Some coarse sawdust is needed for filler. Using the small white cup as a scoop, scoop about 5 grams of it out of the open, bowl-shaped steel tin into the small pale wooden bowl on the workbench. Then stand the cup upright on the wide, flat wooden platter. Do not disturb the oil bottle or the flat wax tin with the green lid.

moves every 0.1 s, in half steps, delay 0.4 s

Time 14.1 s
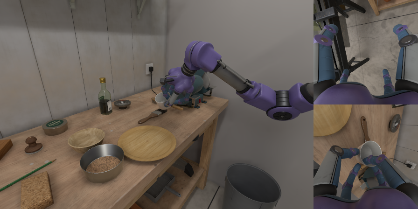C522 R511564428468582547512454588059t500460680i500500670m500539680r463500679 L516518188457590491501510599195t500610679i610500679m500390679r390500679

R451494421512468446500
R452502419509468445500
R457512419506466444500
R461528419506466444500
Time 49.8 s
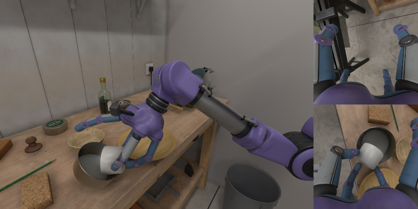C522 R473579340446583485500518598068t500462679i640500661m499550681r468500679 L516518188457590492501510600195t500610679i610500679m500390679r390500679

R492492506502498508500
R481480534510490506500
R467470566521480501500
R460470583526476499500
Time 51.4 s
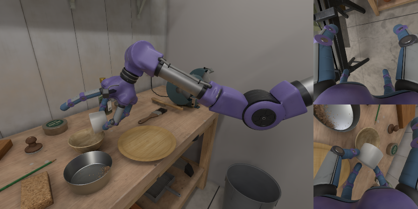C522 R449569381448585502453470583068t500462679i640500661m499550681r468500679 L516518188457590492501510600195t500610679i610500679m500390679r390500679

R482498491528482484500
R482498491527482483500
R483496488527484483500
R483496488529484482500
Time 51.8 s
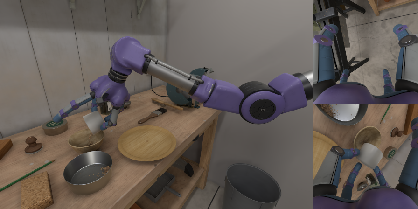C522 R445569380456589513438460568068t500462679i640500661m499550681r468500679 L516518188457590491501510600195t500610679i610500679m500390679r390500679

R485496487526486481500
R491496491516492488500
hold
hold
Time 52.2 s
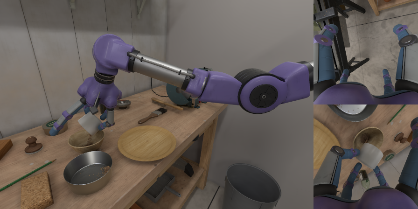C522 R442569378466590527425457550068t500462679i640500661m499550681r468500679 L516518188457590491501510600195t500610679i610500679m500390679r390500679

hold
hold
hold
hold
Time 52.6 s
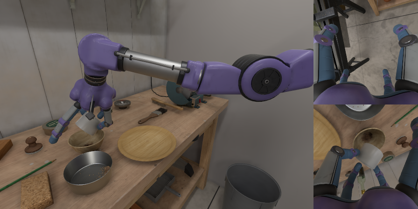C522 R441569377470590532421458544068t500462679i640500661m499550681r468500679 L516518188457590492501510600195t500610679i610500679m500390679r390500679

R513500490490510502500
R525500477480522505500
R529500473475526508500
R529500473474528506500
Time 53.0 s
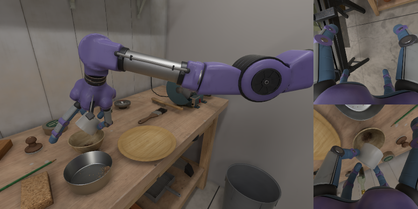C522 R441569377470590532421458544068t500462679i640500661m499550681r468500679 L516518188457590492501510600195t500610679i610500679m500390679r390500679

R531500472474528506500
R531500472476526505500
R533500471476526505500
R533500471473528504500
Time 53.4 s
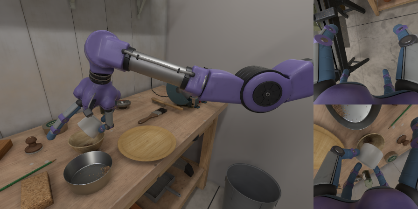C522 R447569372470593523432463564068t500462679i640500661m499550681r468500679 L516518188457590492501510600195t500610679i610500679m500390679r390500679

R533500471473528504500
R531500472474526506500
R533502471474526506500
R533502471474526506500
